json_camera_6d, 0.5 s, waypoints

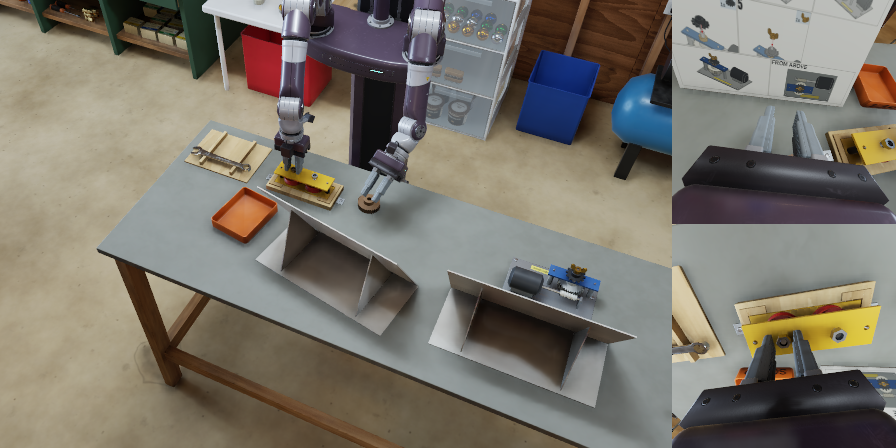R -128 -172 1952, -1 66 75, 92 30 -25, 27. L 98 -82 1828, -53 85 0, -77 -48 41, 28. Base. Camera 1452, 1 -65 -76
{"right": {"position": [-0.128, -0.172, 1.952], "rotation": [0.386, -0.690, 0.612, 0.922, 0.298, -0.246], "gripper": 0.027}, "left": {"position": [0.098, -0.082, 1.828], "rotation": [-0.346, -0.218, -0.912, -0.774, -0.484, 0.410], "gripper": 0.028}, "base": [0.000, 0.000, 0.000]}

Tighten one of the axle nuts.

{"right": {"position": [-0.129, -0.171, 1.952], "rotation": [-0.693, -0.546, 0.470, 0.720, -0.517, 0.462], "gripper": 0.027}, "left": {"position": [0.098, -0.082, 1.828], "rotation": [-0.346, -0.219, -0.912, -0.774, -0.483, 0.410], "gripper": 0.028}, "base": [0.000, 0.000, 0.000]}
